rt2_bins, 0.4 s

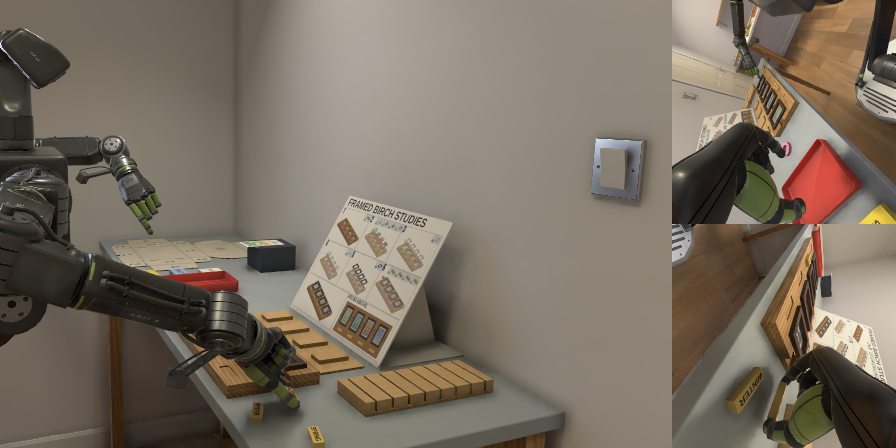R 382 -445 26, 64 -10 -76, 17 99 1, 31, tips 16 14 125, 15 75 125, 6 45 63, -10 43 56, -22 42 51. L 315 335 165, 42 -4 -91, 9 100 0, 38, tips 15 -11 125, 15 -82 125, 6 -44 74, -10 -41 66, -21 -39 60. Base. Camera -1 -1382 461, 43 89 -16, 90 -44 3

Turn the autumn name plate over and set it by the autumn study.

0 127 127 126 123 99 129 214 128 128 128 128 128 128 128 128 128 128 128 128 128 128 128 128 128 128 128 128 128 155 128 128 128 128 128 128 128 128 128 128 128 128 128 128 128 128 128 128
